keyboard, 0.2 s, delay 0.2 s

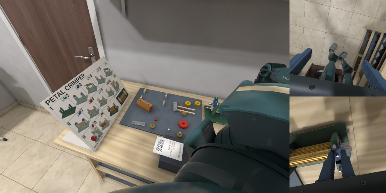R 525 478 472, 0 100 1, 95 0 -30, 15. L -466 287 -59, 0 100 0, 32 0 95, 110. Base. Head -42 41. Camera 585, 0 66 76, 100 0 0

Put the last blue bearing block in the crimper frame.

R> a22 r21 z20
